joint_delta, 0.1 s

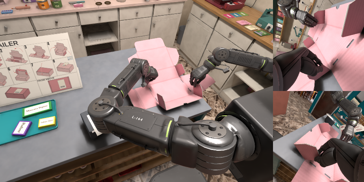R joints 59 52 -69 108 98 -64 -44, 436 -127 63, -3 1 -100, -2 100 1, 0, tips 12 35 103, 17 44 105, 1 45 105, -10 38 102, -24 40 92. L joints 67 45 -77 96 86 -48 -52, 555 107 66, 37 0 -93, -1 100 0, 0, tips 11 -33 104, 17 -42 104, 2 -42 104, -12 -42 102, -24 -41 92. Torso joints 738. Base. Camera 3 441 685, 60 -28 -75, -37 -93 5

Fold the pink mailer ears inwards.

R509449496415529457441500t507537474i498476486m503487493r500500500l500500500 L486512493526496499528500t509461473i498519489m503510494r502507497l502502499 T499 B500500500
